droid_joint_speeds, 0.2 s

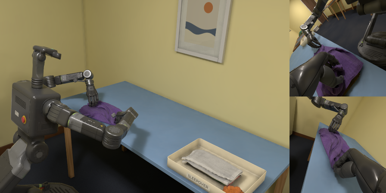R joints 70 66 -66 102 121 -48 -46, 491 -204 803, 0 34 -94, 43 85 31, 0, tips 14 39 125, 22 48 125, 2 48 126, -13 47 121, -28 49 109. L joints 85 38 -67 84 111 -88 -67, 504 133 832, -1 0 -100, 38 93 0, 31, tips 15 -24 124, 21 -70 125, 4 -70 125, -12 -70 122, -27 -73 109. Torso joints 169. Base. Camera -558 -1467 1721, 66 64 -40, 71 -71 3

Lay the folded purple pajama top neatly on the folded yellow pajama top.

[0.01, 0.01, 0.00, 0.01, 0.00, 0.00, 0.01, 1.00, 0.000, 0.000, 0.000, 0.000, 0.000, 0.000, 0.000, 0.000, 0.000, 0.000, 0.000, 0.000, 0.000, 0.000, 0.000, 0.27, 0.24, -0.01, 0.36, 0.14, 0.14, 0.63, 0.67, 0.000, 0.000, 0.000, 0.000, 0.000, 0.000, 0.000, 0.000, 0.000, 0.000, 0.000, 0.000, 0.000, 0.000, 0.000, -0.002, 0.000, 0.000, 0.00]
